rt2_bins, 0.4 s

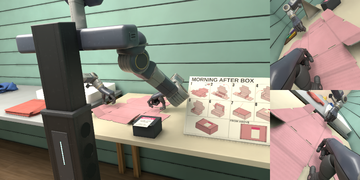R 559 -103 21, 1 13 -99, 4 99 13, 28, tips 16 17 107, 16 76 107, 6 44 74, -10 40 66, -21 39 60. L 572 258 21, -1 -13 -99, 3 99 -13, 28, tips 16 -17 106, 16 -77 107, 6 -44 74, -10 -40 66, -21 -39 60. Base. Camera -767 -640 532, 86 44 -25, 43 -90 -8

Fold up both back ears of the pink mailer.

0 132 126 128 128 128 123 180 128 128 128 128 128 128 128 128 128 128 128 128 128 128 128 141 126 128 125 119 141 181 128 128 128 128 128 128 128 128 128 128 128 128 128 128 128 128 128 128
